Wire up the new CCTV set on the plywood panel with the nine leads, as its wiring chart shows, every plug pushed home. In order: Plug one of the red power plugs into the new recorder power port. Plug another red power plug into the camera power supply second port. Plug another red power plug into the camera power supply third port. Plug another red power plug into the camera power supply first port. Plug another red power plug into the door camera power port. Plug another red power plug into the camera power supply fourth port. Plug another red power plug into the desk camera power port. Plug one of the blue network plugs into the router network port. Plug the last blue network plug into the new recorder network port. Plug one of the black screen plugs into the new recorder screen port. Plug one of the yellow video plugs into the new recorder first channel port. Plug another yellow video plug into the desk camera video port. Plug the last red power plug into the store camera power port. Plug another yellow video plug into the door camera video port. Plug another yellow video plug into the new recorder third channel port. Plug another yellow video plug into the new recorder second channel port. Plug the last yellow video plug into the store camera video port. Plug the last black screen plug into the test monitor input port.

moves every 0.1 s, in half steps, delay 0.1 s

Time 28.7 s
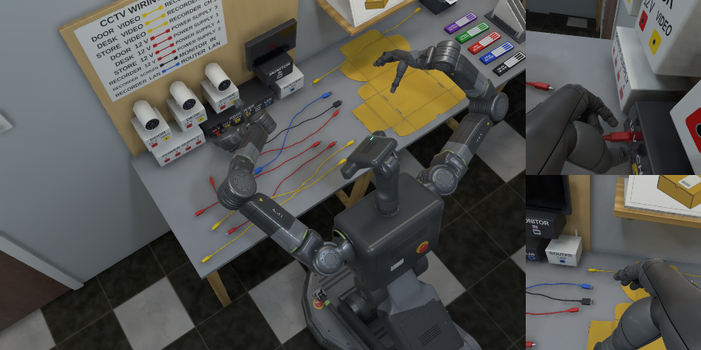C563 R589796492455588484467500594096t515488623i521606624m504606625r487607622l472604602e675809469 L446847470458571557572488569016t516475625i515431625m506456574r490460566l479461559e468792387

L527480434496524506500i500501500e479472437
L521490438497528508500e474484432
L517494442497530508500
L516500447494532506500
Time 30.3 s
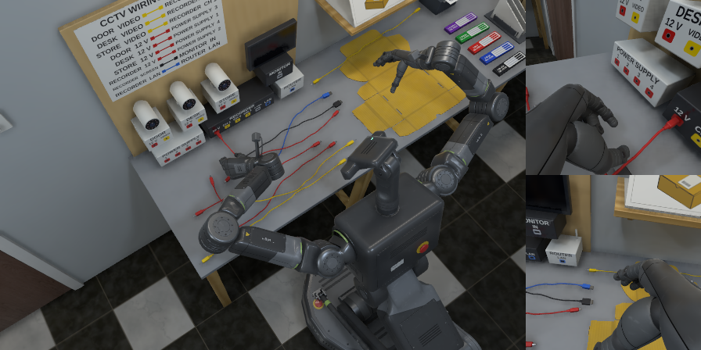C563 R589796492455588484467500594096t515488623i521606624m504606625r487607622l472604602e675809469 L457843444478571567595499531016t516475625i515432625m506456574r490460566l479461559e457789353

B481534502
B477542502
B476544502
B478539501
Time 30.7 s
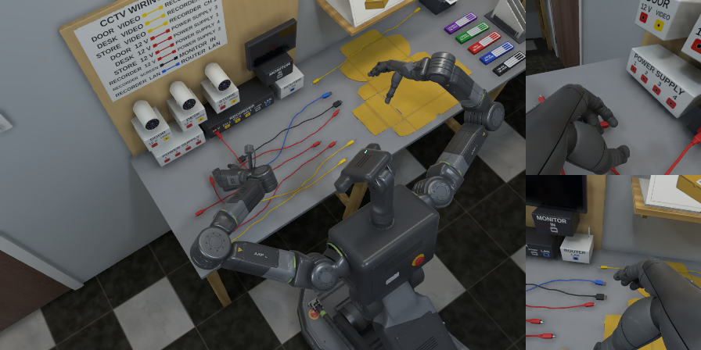C563 R582795478455588484466500594096t515488623i521606624m504606625r487607622l472604602e667808456 L450843430478571567595499532016t516475625i515432625m506456574r490460566l479461559e450789339

B484528501
B493513500
hold
hold
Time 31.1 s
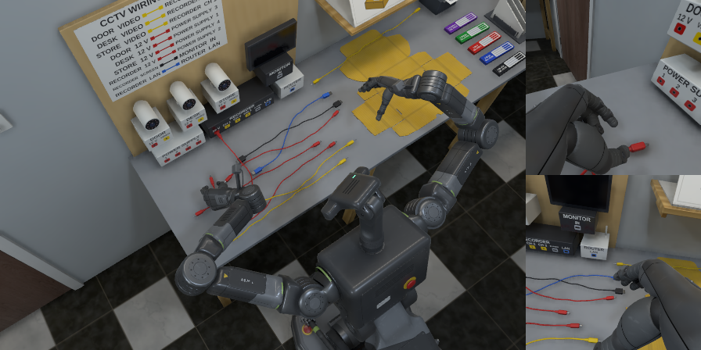C563 R574795465456588485466499594096t515488623i521606624m504606625r487607622l472604602e661809443 L442843416478570568595499532016t516475625i515432625m506456574r490460566l479461559e443789327

hold
hold
hold
hold
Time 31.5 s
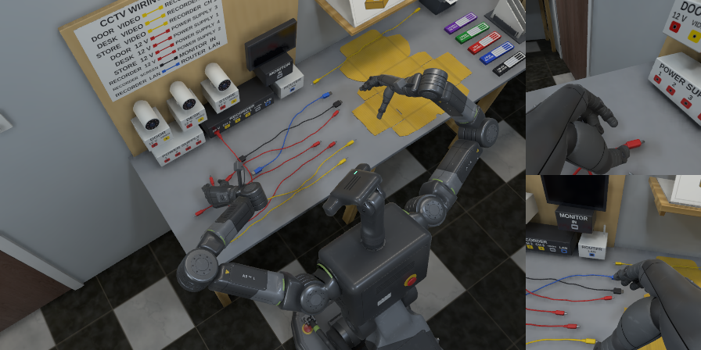C563 R575796467455588484466500594096t515488623i521606624m504606625r487607622l472604602e661809444 L443843417478571567595499532016t516475625i515432625m506456574r490460566l479461559e443789327

hold
L502508500
L504518500
R500496496 L502522498500500502500
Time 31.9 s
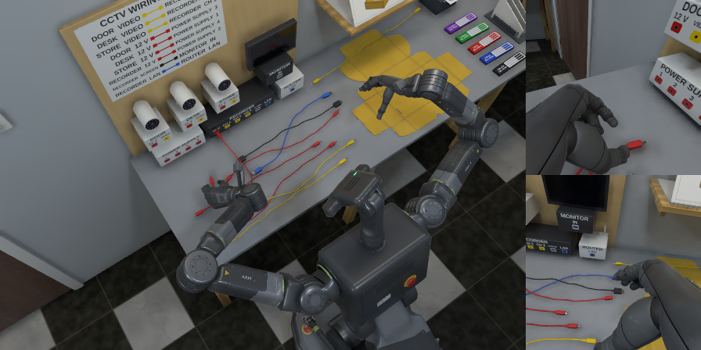C563 R575796466455588484466500594096t515488623i521606624m504606625r487607622l472604602e661809444 L443844417478571567595499532016t516475625i515432625m506456574r490460566l479461559e443789327

L500520498
L500512498
hold
hold
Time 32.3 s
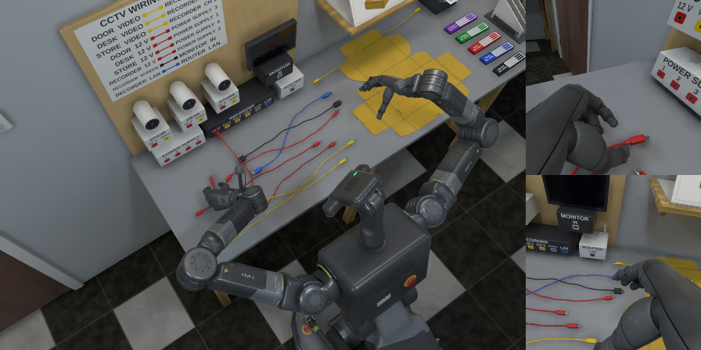C563 R575795466455588484466500594096t515488623i521606624m504606625r487607622l472604602e661809444 L443848417477571567595500532016t516475625i515432625m506456574r490460566l479461559e443791329

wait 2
L491508515494500498500
L482518531490500497500
L479526542490500495500
L481528538490500495500t500496499i500502500
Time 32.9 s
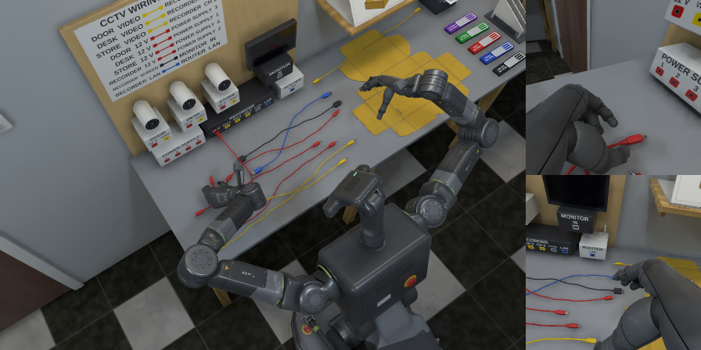C563 R575795466455588484466500594096t515488623i521606624m504606625r487607622l472604602e661809444 L442850420478573564595500532016t516475625i515432625m506456574r490460566l479461559e443791332

L488528525t499493499i500507500
L495524510t499494500i500510500
L498514502i500505500
Lt499497500i500505500
